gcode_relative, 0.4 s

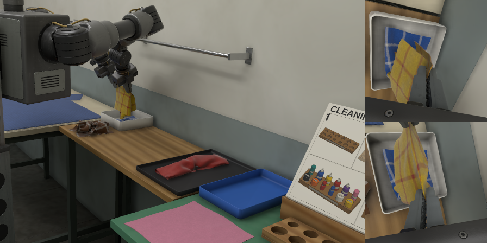R 650 27 188, 53 21 -82, 84 -26 47, 4. L 683 136 190, 42 -22 -88, 84 -26 47, 3. Base. Camera -818 -1268 598, 80 54 -27, 57 -82 5

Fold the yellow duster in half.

T1 G91 G1 X0.0 Y0.0 Z0.0 A0.0 B0.0 C0.0 S0.0
T2 G91 G1 X0.3 Y0.0 Z0.6 A0.0 B0.0 C0.0 S5.6
